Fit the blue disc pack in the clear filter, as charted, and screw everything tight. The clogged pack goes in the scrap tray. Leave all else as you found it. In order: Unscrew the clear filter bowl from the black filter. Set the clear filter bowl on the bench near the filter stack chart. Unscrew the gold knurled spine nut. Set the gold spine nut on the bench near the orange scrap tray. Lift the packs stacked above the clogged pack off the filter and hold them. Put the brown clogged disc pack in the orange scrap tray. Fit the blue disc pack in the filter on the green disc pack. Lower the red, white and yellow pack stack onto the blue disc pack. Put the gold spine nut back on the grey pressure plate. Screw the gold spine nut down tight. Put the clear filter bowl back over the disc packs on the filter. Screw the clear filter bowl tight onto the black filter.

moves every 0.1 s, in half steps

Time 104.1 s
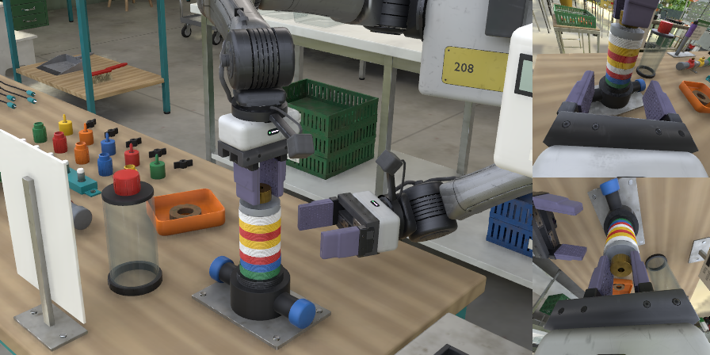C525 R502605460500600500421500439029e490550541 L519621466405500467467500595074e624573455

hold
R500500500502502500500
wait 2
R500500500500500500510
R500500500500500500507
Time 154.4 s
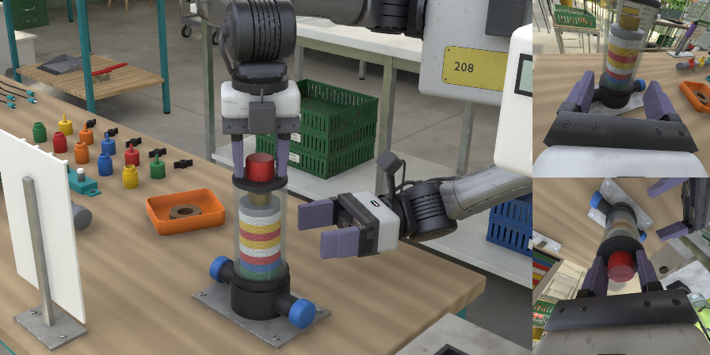C525 R502596460500600500599500517044e490553541 L519621466405500467467500595074e624573455

R500502500502388500500
R500500500500390500500
R500500500500390500500e500504498
R500500500500390500500
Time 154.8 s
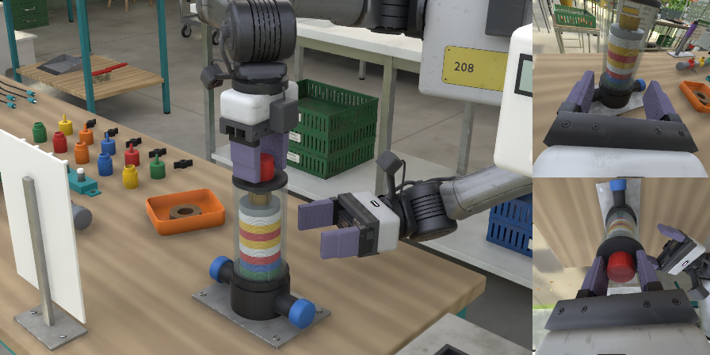C525 R502597460500600500554500584044e489554541 L519622466405500467467500595074e624573455

R500500500500390500500
R500500500500390500500e498506502
R500500500500390500500
R500500500500390500500e500504498
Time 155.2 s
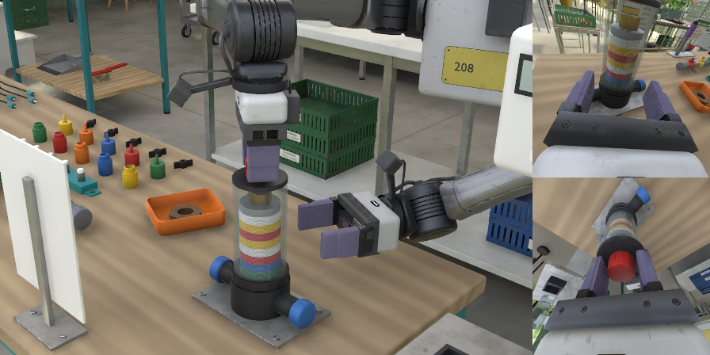C525 R502597460500600500476500597044e489556541 L519621466405500467467500595074e624573455

R500500500502390500500
R500500500500392500500e500498500
R500500500500404498500
R498500500500424500460
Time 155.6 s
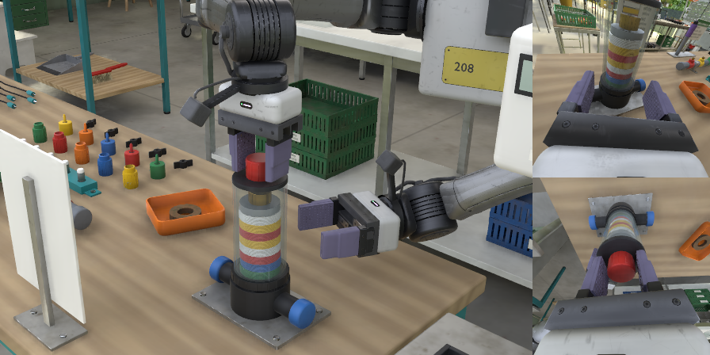C525 R502596460500600500417500555044e489556540 L519621466405500467467500595074e624573455

R500500500500458500460
R500500500500486500460
R500500500
R500500500500500500460
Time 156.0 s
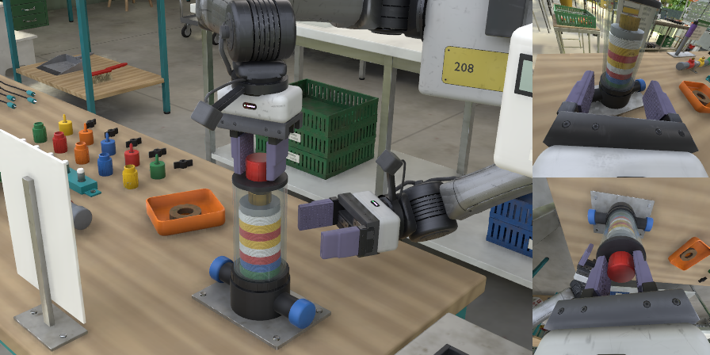C525 R502597460500600500411500545035e489557540 L519621466405500467467500595074e624573455

R500500500500500500465
R500500500500508500500
R500500500500536500500
R500500500500568500500
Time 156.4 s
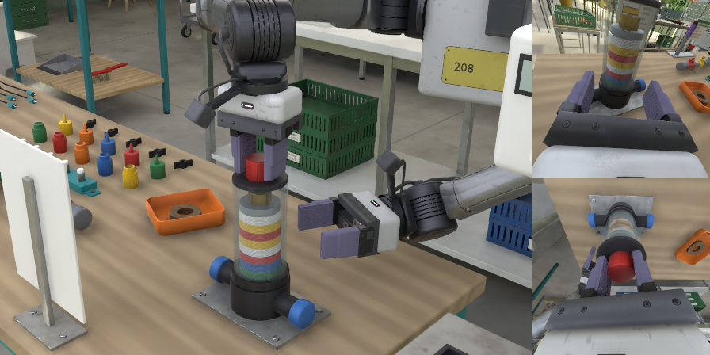C525 R502597460500600500420500560034e489557540 L519621466405500467467500595074e624573455

R500500500500594500500e500492502
R500500500500608500500
R500500500500612500500
R500500500500614500500e500494502
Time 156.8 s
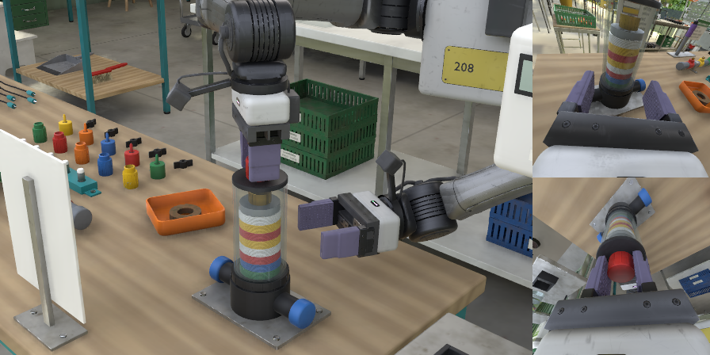C525 R502597460500600500486500599034e489556540 L519621466405500467467500595074e624573455

R500500500500614500500
R500500500500614502500
R500500500500614502500e502492500
R500500500500614502500
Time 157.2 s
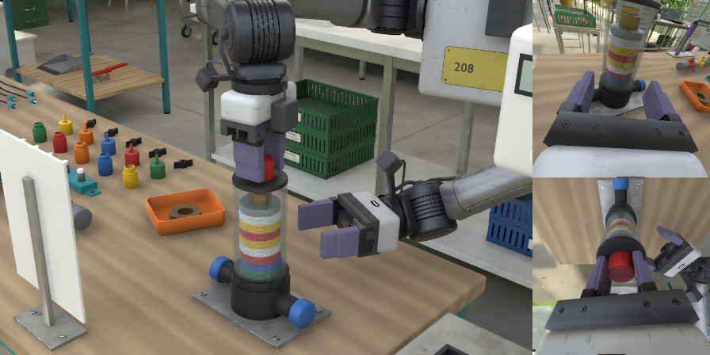C525 R502597460501600500565500576034e489555541 L519621466405500467467500595074e624574455

R500500500500614502500
R500500500500614502500e502490500
R500500500500614502500
R500500500500614502500e502488502
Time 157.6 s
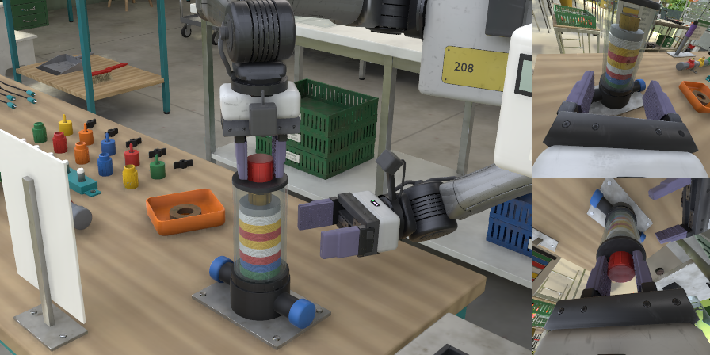C525 R502597460500600500600500501034e490553541 L519621466405500467467500595074e624573455

R500500500502614500500
R500500500502614500500
R500500500502614500500e504488499
R500500500502616500500
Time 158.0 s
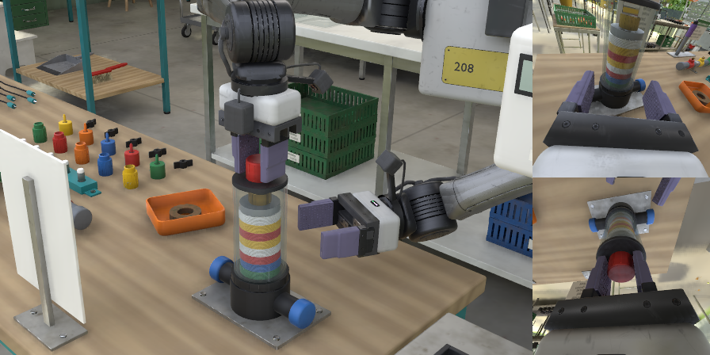C525 R502597460500600500567500426034e490551541 L519621466405500467467500595074e624573455

R500500500502616500500
R500500500502610500500e504488499
R500500500502594500500
R500500500502576500500
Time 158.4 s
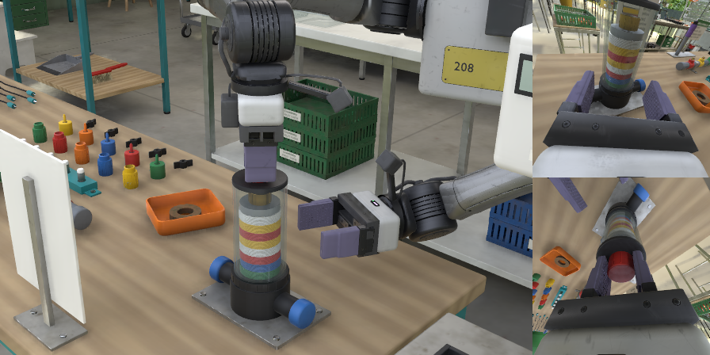C525 R502597460500600500499500400034e490549541 L519621466405500467467500595074e624573455

R500500500502560500500
R500500500500544500500
R498500500500528500500
hold
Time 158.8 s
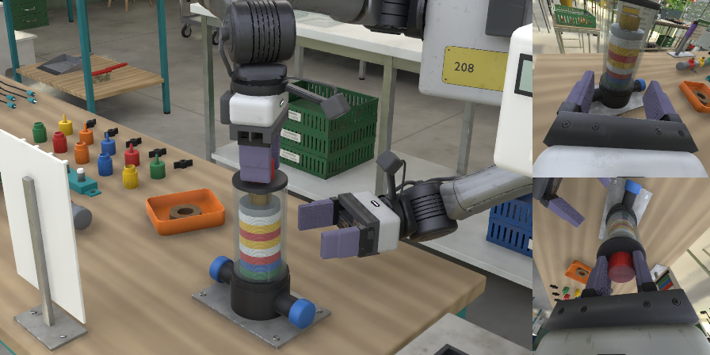C525 R502597460500600500475500403035e490549541 L519621466405500467467500595074e624573455

hold
R498500500500504500513
hold
R498496500500504500540 L502498502
R498470500500504500540 L519490508
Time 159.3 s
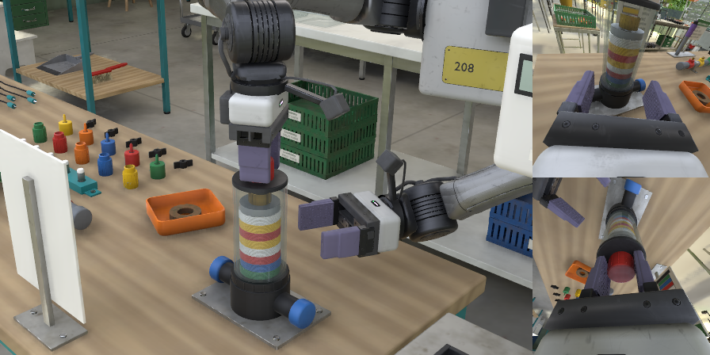C525 R502597460500600500474500403041e490549541 L519621466405500467467500595074e624573455

R500438500500502500538 L536480513
R502416498e514456500 L544476514
R502410500 L540480513
R500418500 L523488507
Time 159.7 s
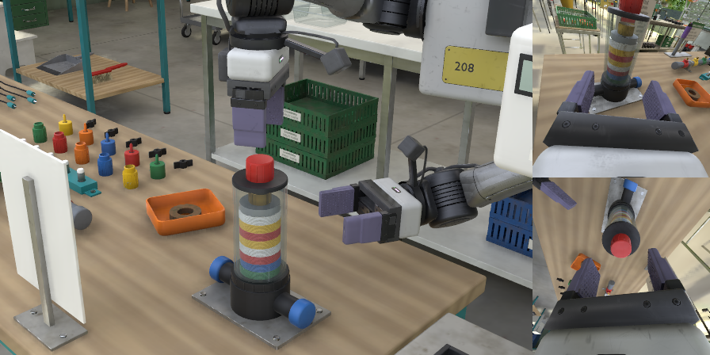C525 R502581460500600500473500404076e493541541 L528617469406500467467500594074e630569452

R500436500
R500464500
hold
L500500500
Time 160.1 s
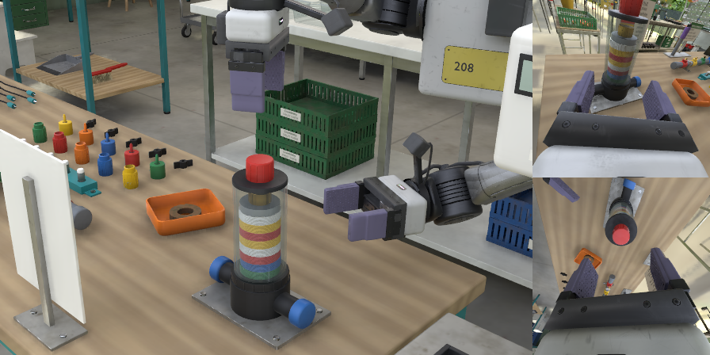C525 R502572460500600500473500404079e495538541 L528617469405500467467500595074e630569452

hold
hold
hold
hold
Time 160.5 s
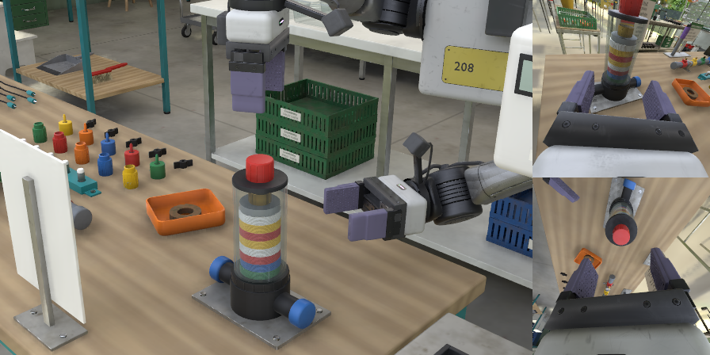C525 R502572460500600500473500404079e495538541 L528616469405500467467500595074e630569452

hold
hold
hold
hold
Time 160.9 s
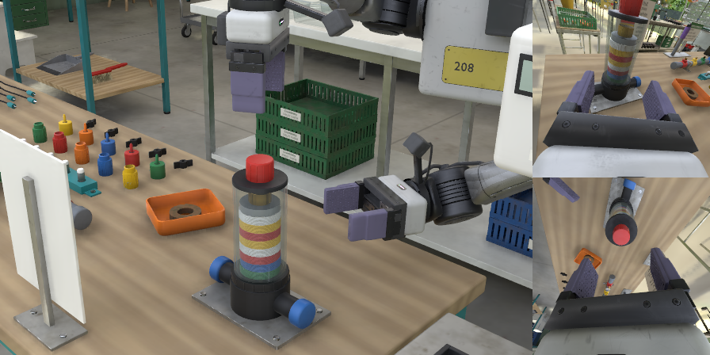C525 R502572460500600500473500404079e495538541 L528616469405500467467500595074e630569452

done
